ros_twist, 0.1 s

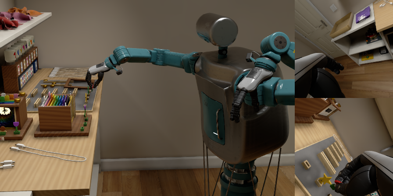R 586 -478 105, 15 -33 -93, 96 -19 23, 0, tips 15 39 124, 24 54 125, 6 53 125. L 297 469 246, 0 0 -100, -91 -42 0, 96, tips 15 12 123, 21 -106 124, 4 -106 125. Base. Camera 928 1443 638, -30 -91 -30, -95 31 1

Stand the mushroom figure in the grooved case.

right_twist: {linear: {x: 0.047, y: 0.239, z: 0.011}, angular: {x: -0.23, y: -0.20, z: 0.07}}
right_gripper: {position: 0.000}
right_thumb: {thumb_x: 0.000, thumb_y: 0.000, thumb_z: 0.000}
right_index: {index_x: 0.000, index_y: 0.000, index_z: 0.000}
right_middle: {middle_x: 0.000, middle_y: 0.000, middle_z: 0.000}
left_twist: {linear: {x: 0.000, y: 0.000, z: 0.000}, angular: {x: 0.00, y: 0.00, z: 0.00}}
left_gripper: {position: 0.096}
left_thumb: {thumb_x: 0.000, thumb_y: 0.000, thumb_z: 0.000}
left_index: {index_x: 0.000, index_y: 0.000, index_z: 0.000}
left_middle: {middle_x: 0.000, middle_y: 0.000, middle_z: 0.000}
cmd_vel: {linear: {x: 0.000, y: 0.000}, angular: {z: 0.00}}
